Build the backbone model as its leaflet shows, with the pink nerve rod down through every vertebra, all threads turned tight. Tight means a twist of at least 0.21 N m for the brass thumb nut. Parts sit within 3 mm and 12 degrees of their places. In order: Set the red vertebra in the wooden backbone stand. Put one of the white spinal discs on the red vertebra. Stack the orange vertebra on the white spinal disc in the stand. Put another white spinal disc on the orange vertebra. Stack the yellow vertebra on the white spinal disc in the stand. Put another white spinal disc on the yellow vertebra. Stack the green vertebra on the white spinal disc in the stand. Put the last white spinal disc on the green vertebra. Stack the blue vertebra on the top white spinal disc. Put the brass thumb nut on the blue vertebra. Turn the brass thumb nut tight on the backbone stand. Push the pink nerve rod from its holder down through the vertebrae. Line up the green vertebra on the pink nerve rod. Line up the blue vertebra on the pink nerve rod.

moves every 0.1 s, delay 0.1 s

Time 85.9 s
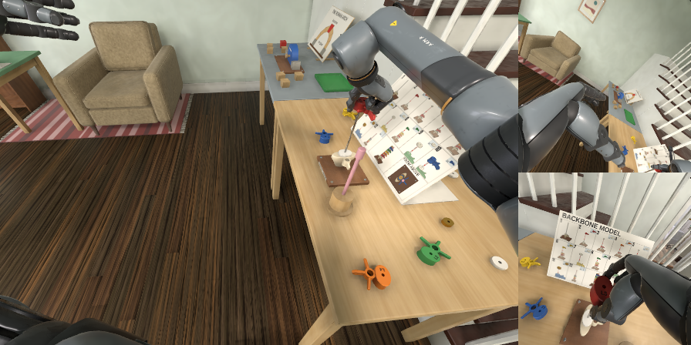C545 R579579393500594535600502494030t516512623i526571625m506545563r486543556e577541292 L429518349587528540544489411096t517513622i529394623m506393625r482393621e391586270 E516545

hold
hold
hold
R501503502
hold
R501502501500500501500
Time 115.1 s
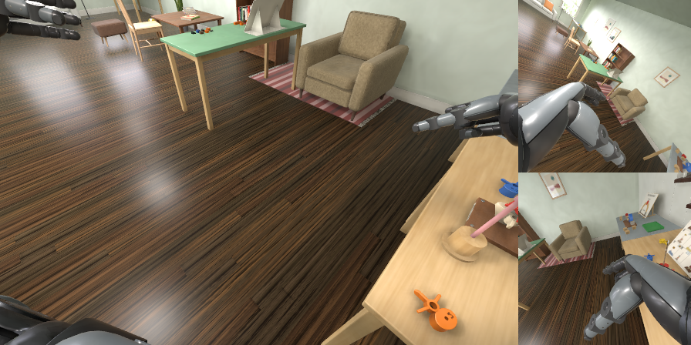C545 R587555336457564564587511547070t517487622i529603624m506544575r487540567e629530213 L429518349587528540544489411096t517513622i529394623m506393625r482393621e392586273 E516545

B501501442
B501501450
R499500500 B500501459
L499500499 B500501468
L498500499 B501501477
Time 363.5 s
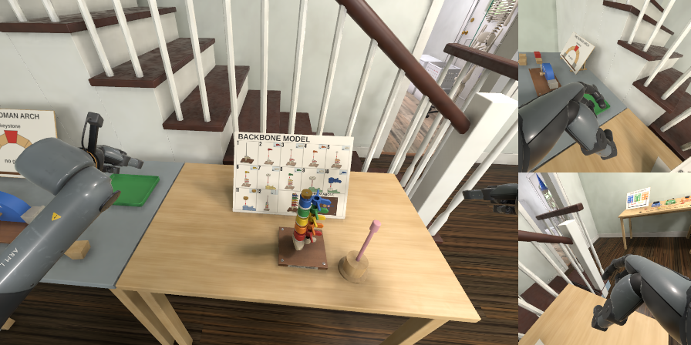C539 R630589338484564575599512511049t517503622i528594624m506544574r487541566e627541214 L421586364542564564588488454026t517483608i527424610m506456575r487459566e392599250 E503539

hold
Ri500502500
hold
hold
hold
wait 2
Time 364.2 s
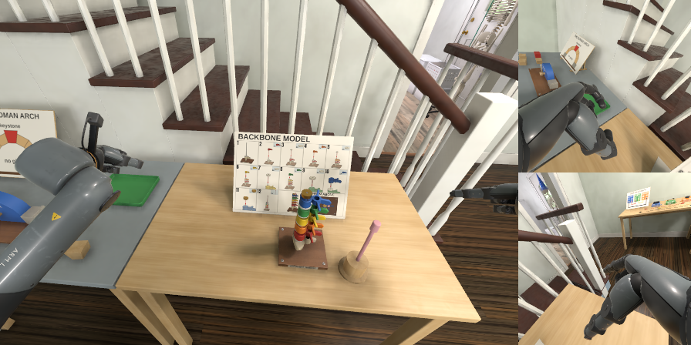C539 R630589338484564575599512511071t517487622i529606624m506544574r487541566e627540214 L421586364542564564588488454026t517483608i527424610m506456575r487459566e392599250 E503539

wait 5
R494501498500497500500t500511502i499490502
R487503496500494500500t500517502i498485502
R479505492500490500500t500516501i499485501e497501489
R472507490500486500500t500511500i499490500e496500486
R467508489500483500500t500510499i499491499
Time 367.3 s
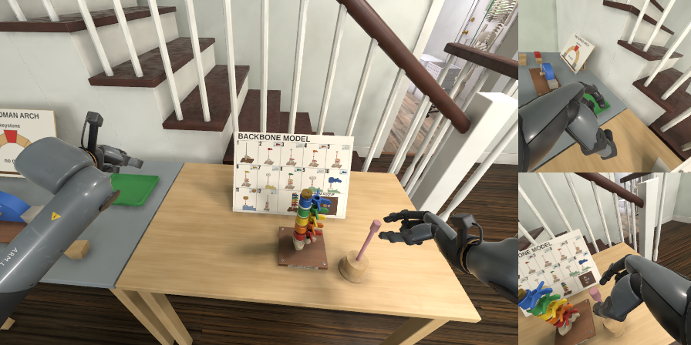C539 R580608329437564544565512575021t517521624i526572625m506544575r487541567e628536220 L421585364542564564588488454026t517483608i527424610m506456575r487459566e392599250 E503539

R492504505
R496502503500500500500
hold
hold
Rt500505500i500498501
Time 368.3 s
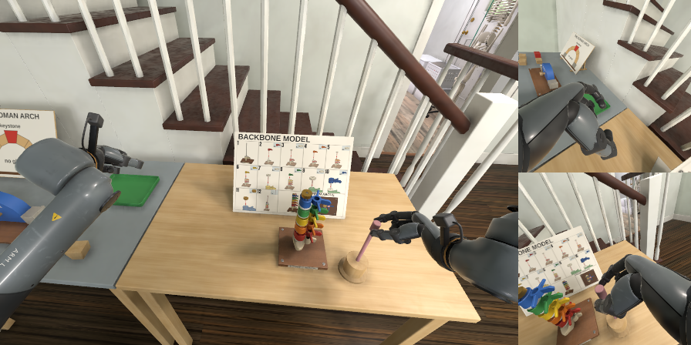C539 R577610331437564544565512575010t517529624i525566626m506544575r487541567e629535224 L421586364542564564588488454026t517483608i527424610m506456575r487459566e392599250 E503539

Rt500505499i499492499
Rt500501500i500496499
Rt501506498i500492497m500500499r500500499
Rt502511497i499488496m500500497r500500497
Rt502515496i499486495
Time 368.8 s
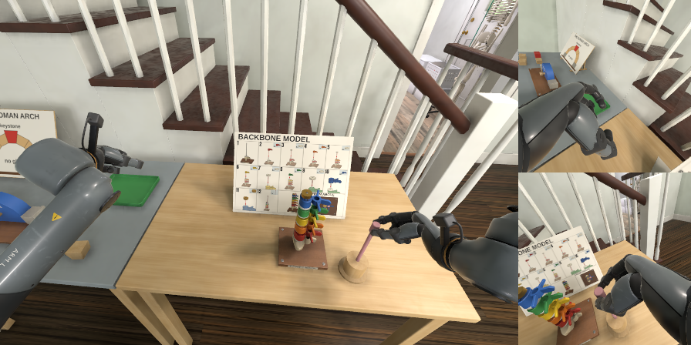C539 R577610331437564544565512575005t516531624i525561625m506544574r487541567e629535224 L421586364542564564588488454026t517483608i527424610m506456575r487459566e392599250 E503539

Rt502514496m500500497r500500497
Rt502514496i499486495m500500497r500500497
Rm500500497r500500497
Rm500500497r500500497
R500499500
R500493500m500500497r500500497
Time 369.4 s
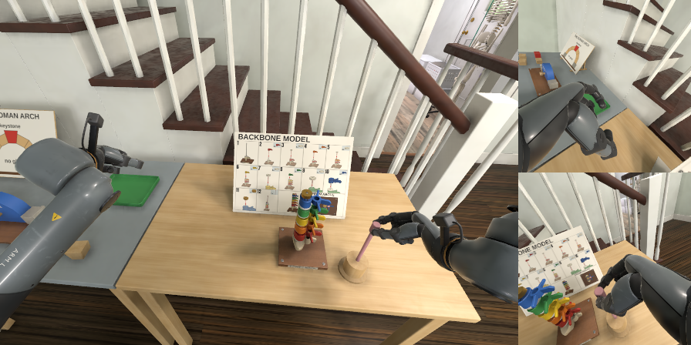C539 R577610331437564544565512575004t516532624i525560625m506544569r487541561e629535224 L421586364542564564588488454026t517483608i527424610m506456575r487459566e392599250 E503539

R500487500
R500482500
R500480501m500500497r500501498
R500480501
R500480501
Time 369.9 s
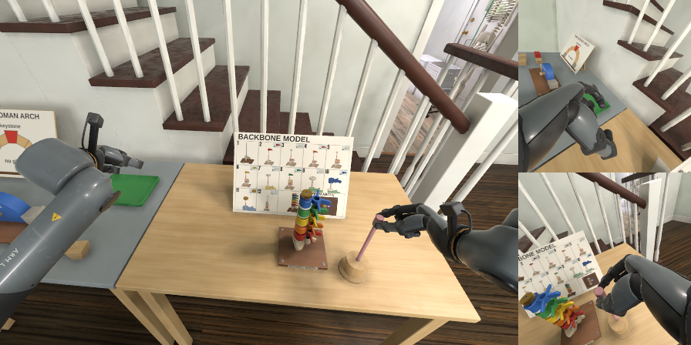C539 R577602331437564544565512575004t516532623i525560625m506544565r487541558e628535219 L421586364542564564588488454026t517483608i527424610m506456575r487459566e392599250 E503539

R501480500t503513496m500501499r500501499
R500479501501500500500
R496479502
R492477504500499500500
R486470507500497500500
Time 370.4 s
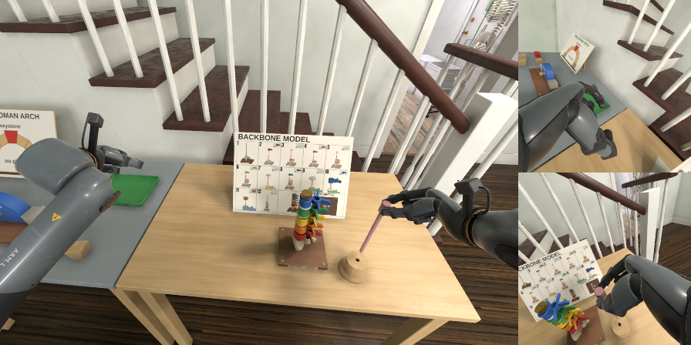C539 R576590332437564544565512575004t515532623i525560625m506545563r486542556e627535215 L421586364542564564588489454026t517483608i527424610m506456575r487459566e392599250 E503539

R480463510500496500500
R476459512500496500500
R474456513501496500500
R474455513501496500500
R474455513500496500500
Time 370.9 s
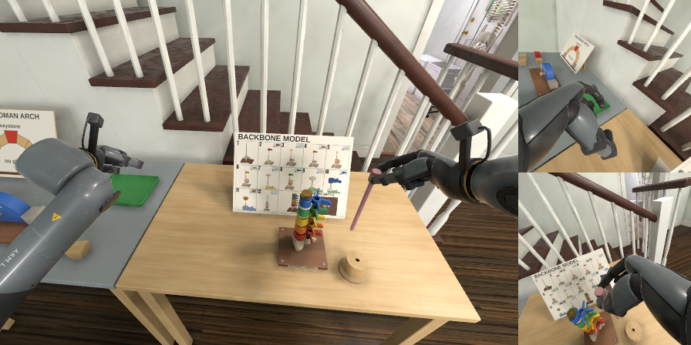C539 R564568337434564539559511580004t515532623i525560625m506545563r486543556e628531225 L421586364542564564588488454026t517483608i527424610m506456575r487459566e392599250 E503539

R474456514500495501500
R474457515501495501500t505513496
R474467518501495500500
R475479521500494500500e491484532
R482489518500495500500
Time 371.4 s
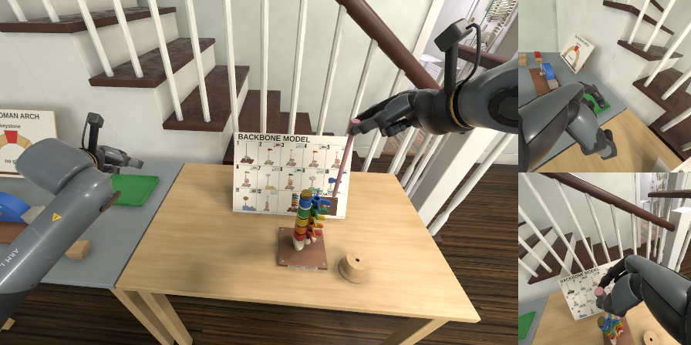C539 R549547346431564533551512585004t516532623i525560625m506545563r486543556e625523243 L421586364542564564588489454026t517483608i527424610m506456575r487459566e392599250 E503539

R489495512501497500500
R495498506
hold
hold
hold
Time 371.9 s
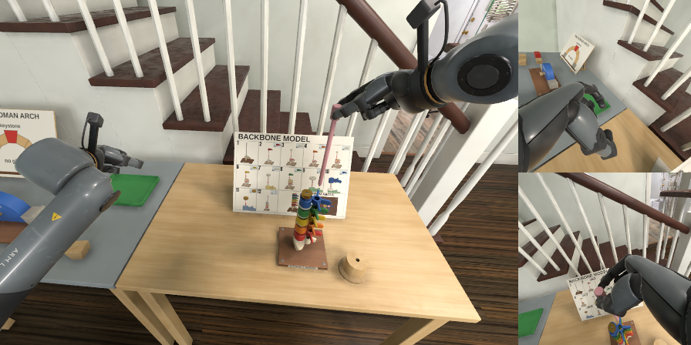C539 R544544350430564530548511587004t516532623i525560625m506545563r486543556e623521247 L421586364542564564588489454026t517483608i527424610m506456575r487459566e392599250 E503539

hold
R500505499498500501500
R500510498497500501500
R501511498497500501500
R501509498498500501500
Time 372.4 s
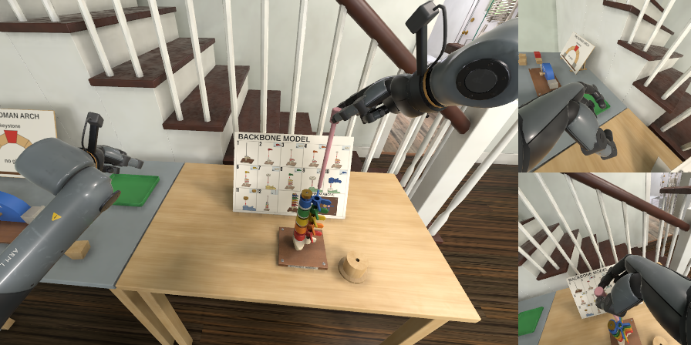C539 R544547350429564528548514587004t516532623i525560625m506545563r486543556e624521247 L421586364542564564588488454026t517483608i527424610m506456575r487459566e392599250 E503539

R500508498
R500507499
R500504500
hold
hold
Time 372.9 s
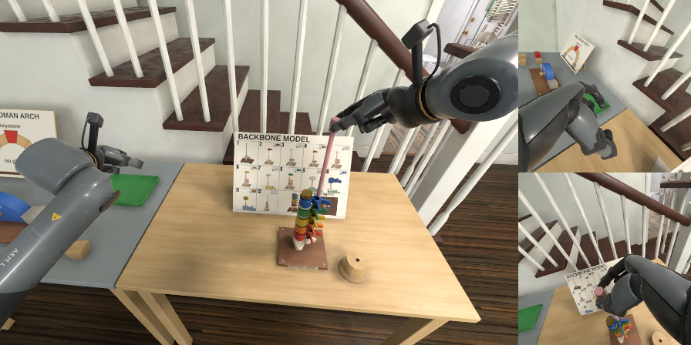C539 R545551349428564528547516587004t516532623i525560625m506545563r486543556e624522247 L421586364542564564588488454026t517483608i527424610m506456575r487459566e392599250 E503539

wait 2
R499502499
R499504498
R499505499
R500506499
R500506499499499500500
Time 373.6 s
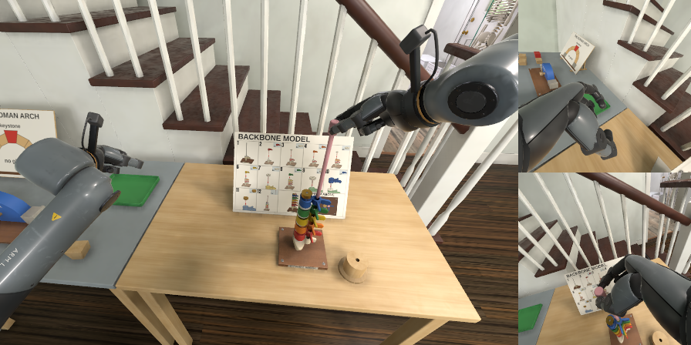C539 R544553349428564528548516587004t516532623i525560625m506545563r486543556e624522247 L421586364542564564588488454026t517483608i527424610m506456575r487459566e392599250 E503539

R500505500
hold
hold
hold
hold
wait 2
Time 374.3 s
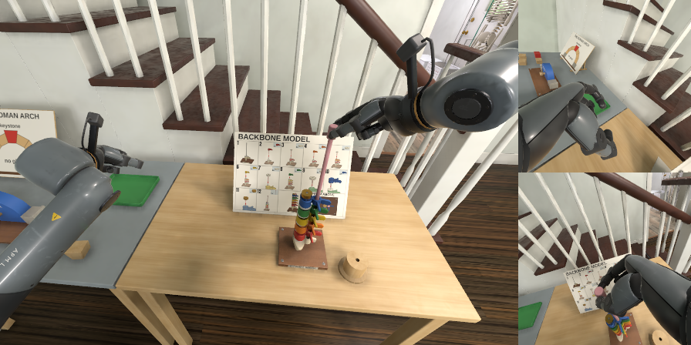C539 R544554349428564527547516587004t516532623i525560625m506545563r486543556e624523247 L421586364542564564588488454026t517483608i527424610m506456575r487459566e392599250 E503539

hold
R500508499
R500516499
R500521500
R500524500
R501525499
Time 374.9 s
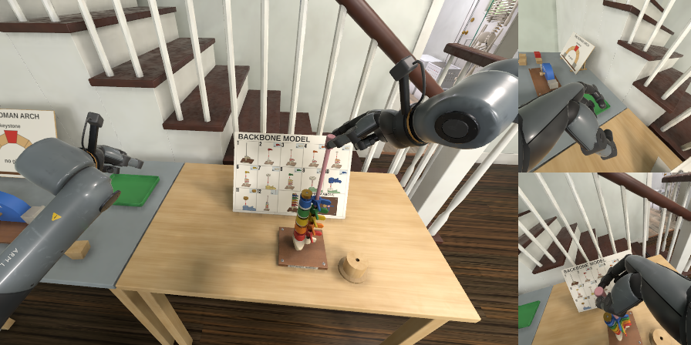C539 R544563349428564527547516587004t516532623i525560625m506545563r486543556e624524248 L421586364542564564588488454026t517483608i527424610m506456575r487459566e392599250 E503539

R501525499
R500525499
R500525499
R500525499e498500506
R500525499e498499506
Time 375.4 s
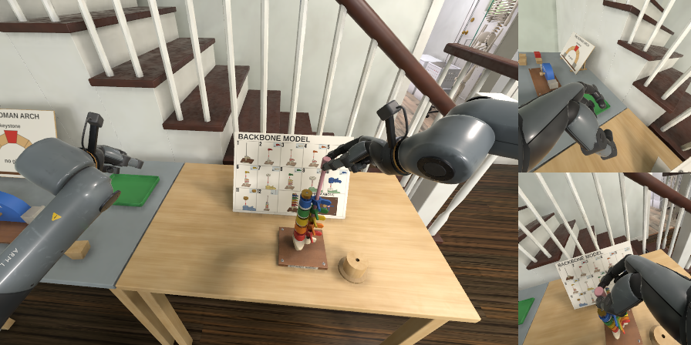C539 R544577349428564527547516587004t516532623i525560625m506545563r486543556e624525250 L421586364542564564588488454026t517483608i527424610m506456575r487459566e392599250 E503539

R500525500
R500525499
R500525499
R501525499
R500524499
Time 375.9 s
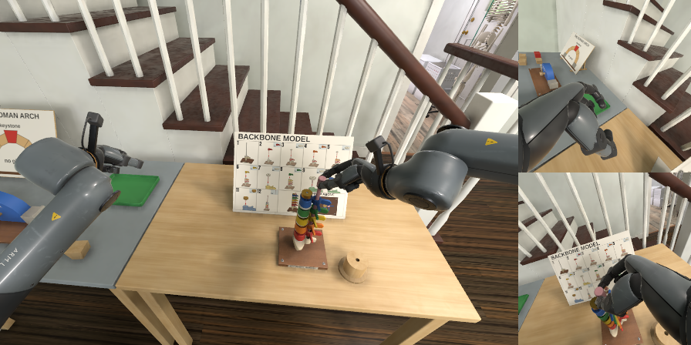C539 R545591349428564527547516587004t516532623i525560625m506545563r486543556e624527254 L421585364542564564588488454026t517483608i527424610m506456575r487459566e392599250 E503539

R500521499
R500516499
R500512498499500500500
R500509498
R500507498
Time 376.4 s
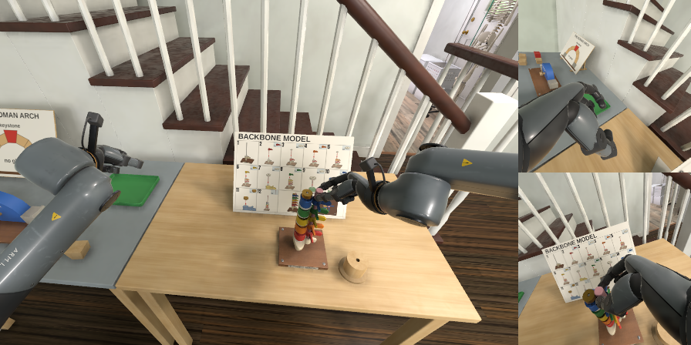C539 R545600349428564527547516587004t516533623i525561625m506545563r486543556e623529258 L421586364542564564588488454026t517483608i527424610m506456575r487459566e392599250 E503539

R500504498500500500500
R500502497
hold
hold
hold
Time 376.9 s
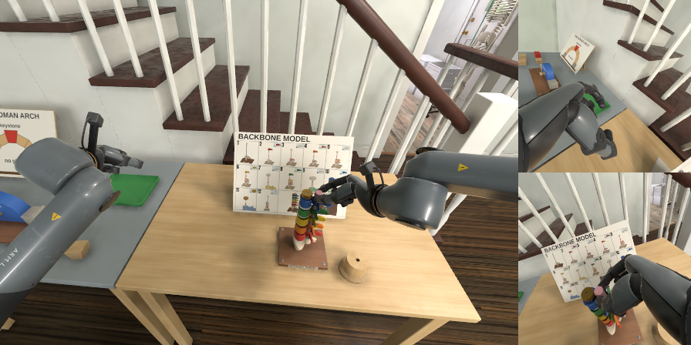C539 R545600349428564527547516587004t517532623i525561625m506545563r486543556e624530258 L421586364542564564588488454026t517483608i527424610m506456575r487459566e392599250 E503539

R500500500
R500498502
R500498503
R500499504
hold
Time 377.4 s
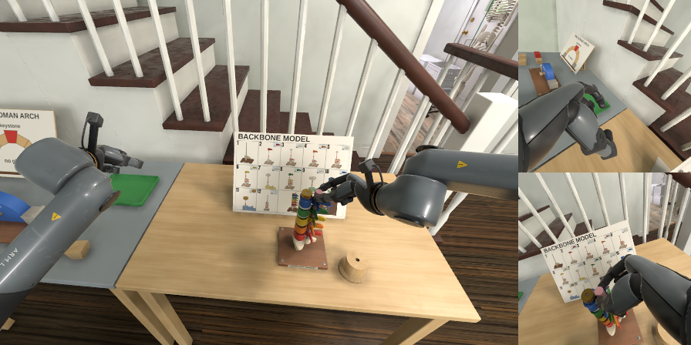C539 R545600350428564527547516587004t516532623i525561625m506545563r486543556e623530259 L421585364542564564588488454026t517483608i527424610m506456575r487459566e392599250 E503539

R500500500t503510498i499488496
R500500500t501503499i500496499
R500500500t500499500i500501500
Ri500502500
Rt500499500i500502500
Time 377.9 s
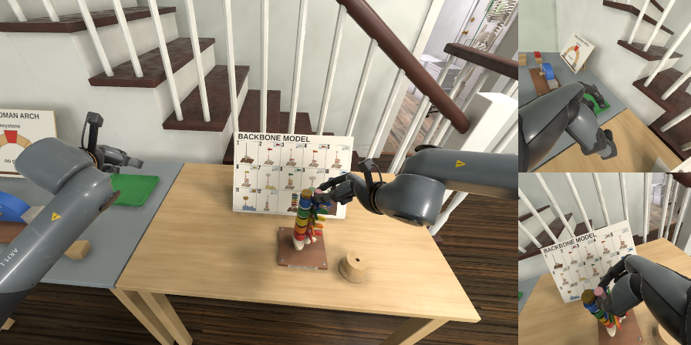C539 R544600351428564527547516587007t516530623i525562626m506545563r486543556e623530259 L421585364542564564588488454026t517483608i527424610m506456575r487459566e392599250 E503539

Rt500498500i500502500
Rt501494500i501506500m500500502r500499502
Rt501491500i501508500m500499506r500499505
Rt501493500m500498507r500499505
Rm500499507r500499505
Rt500499500i500501499m500500506r500499505
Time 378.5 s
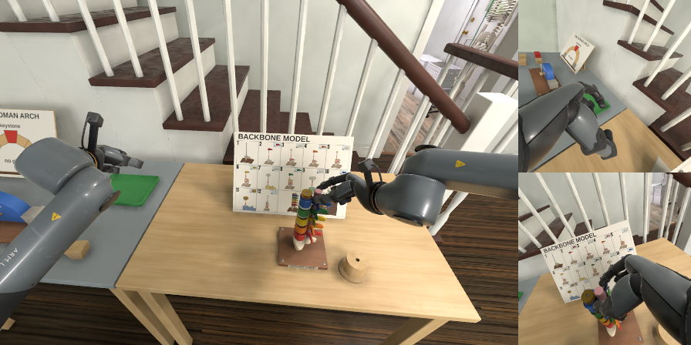C539 R544600351428564527547516587018t517522624i526571626m506543569r487541561e623530259 L421585364542564564588488454026t517483608i527424610m506456575r487459566e392599250 E503539

Rr500499505
hold
hold
Rm500500501
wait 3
R499500499t500503500i500498500
Rt500505500i500496500
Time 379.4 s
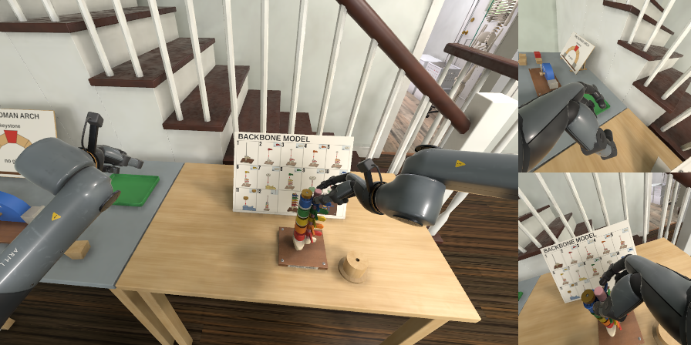C539 R544600351428564527547516587019t517522624i526571625m506544575r487540566e623530259 L421585364542564564588488454026t517483608i527424610m506456575r487459566e392599250 E503539

hold
Rt500504500i500496500
Rt500504500i500496500
Ri500496500
Rt500504500i500496500
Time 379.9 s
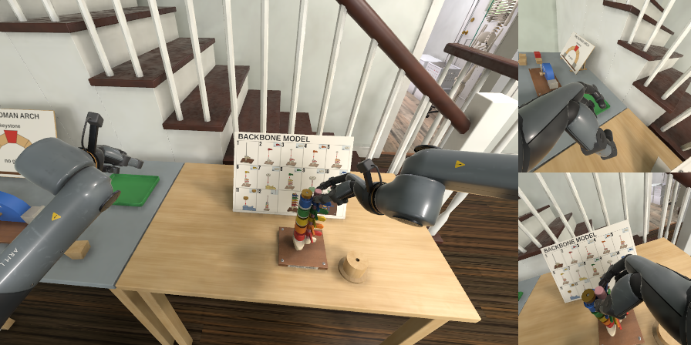C539 R544600350428564527547516587010t517528624i525565625m506544575r487540566e623530259 L421585364542564564588488454026t517483608i527424610m506456575r487459566e392599250 E503539

Rt500504500i500496500
Rt500504500i500496500
Rt500501500i500499500
Rt500505498i499495498m500500499r500500499
Rt501510497i499491497m500500497r500500497
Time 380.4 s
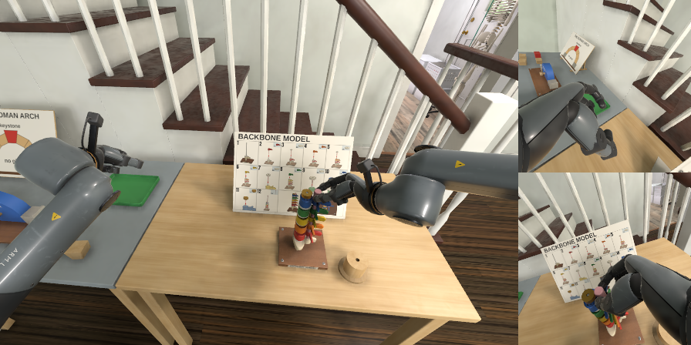C539 R544600350428564527547516587006t517531624i525562625m506544575r487540566e623530259 L421585364542564564588488454026t517483608i527424610m506456575r487459566e392599250 E503539

Rt501512496i499488496
Rm500500497r500500497
Rt502512497i499488496m500500497r500500497
Rm500500497
Rt503511497m500500497r500500497
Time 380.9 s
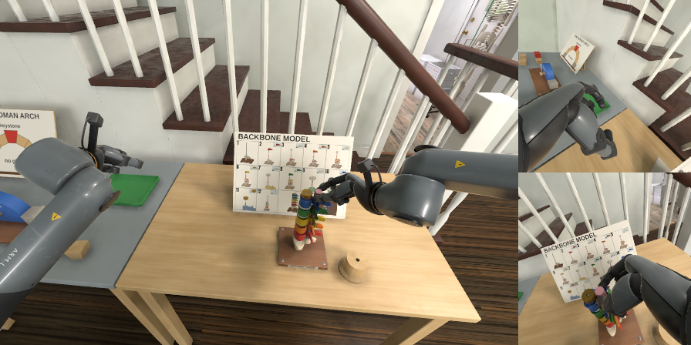C539 R544600350428564527547516587003t516533623i525561625m506544571r487540562e623530259 L421585364542564564588488454026t517483608i527424610m506456575r487459566e392599250 E503539

hold
R500499501m500500497r500500497
hold
R500499502
R501499502m500500497r500501499
R501500501
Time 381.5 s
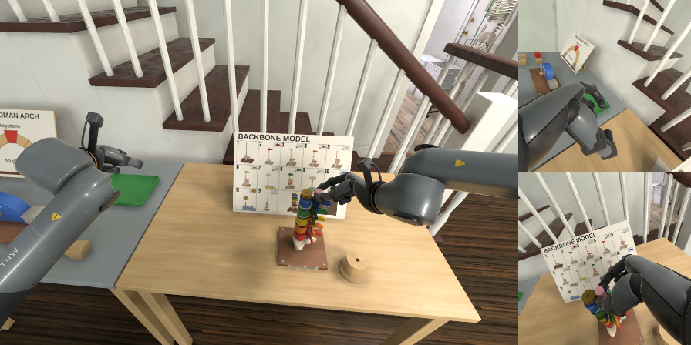C539 R544600351428564527547517587003t516533623i525561625m506544566r487540558e623530260 L421585364542564564588488454026t517483608i527424610m506456575r487459566e392599250 E503539

R500501501t502508498i499491497
Rt501503499i500497499m500500501
Rt500499500i500501500m500500502r500499501
Rt500499500i500502500
Rt500499500i500502500
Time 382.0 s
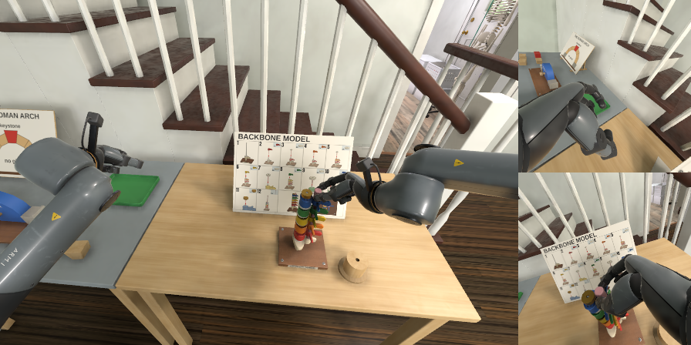C539 R544600351428564527547516587006t516531623i525562625m506544566r487541558e623530260 L421585364542564564588488454026t517483608i527424610m506456575r487459566e392599250 E503539

Rt500498500i500502500
Rt500494500i500505500m500500502r500500501
Rt501491500i501507500m500500505r500500504
Rt501493500m500500506r500500506
Rm500500506r500500506
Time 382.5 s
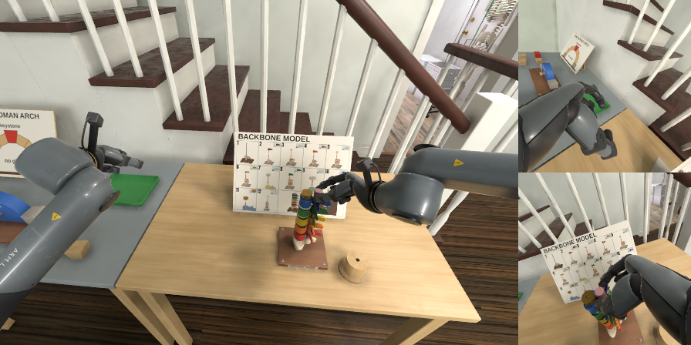C539 R544600351428564527547516587015t516524623i525568625m506543569r487540561e623530260 L421586364542564564588488454026t517483608i527424610m506456575r487459566e392599250 E503539

Rm500500504r500500504
hold
Rr500500501
Rm500500501r500500501
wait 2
R504495498501500500500
R509489496503500499500
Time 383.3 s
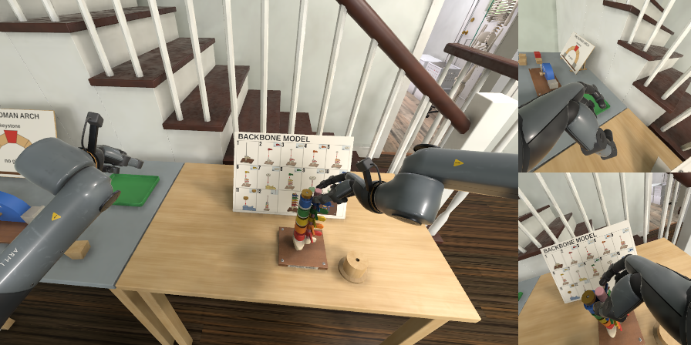C539 R544600351428564527547516587019t517522623i526570625m506543575r487540567e623530259 L421586364542564564588488454026t517483608i527424610m506456575r487459566e392599250 E503539

R514483494504500499500
R520479492503500499500
R530479492501503499500
R537481494501506500500
R540489500500511500500
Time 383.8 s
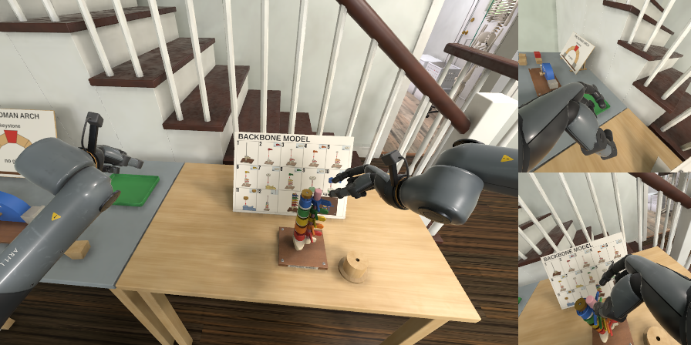C539 R557590348431564532551511586019t517522623i526570625m506543575r487540567e627529242 L421586364542564564588488454026t517483608i527424610m506456575r487459566e392599250 E503539

R540498507500515500500
R539503510500517500500
R538504511499517500500
R539504511499518500500
R539503510500518499500
